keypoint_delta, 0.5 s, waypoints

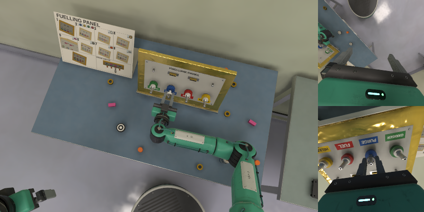R 47 1140 358, 25 30 92, -97 0 26, 25. L -339 690 -80, 0 100 0, -91 0 -43, 110. Base. Camera 1324, 0 97 26, 100 0 0

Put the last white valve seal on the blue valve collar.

R506508522476500507525500494 L499500500500501500500501500 B500500500
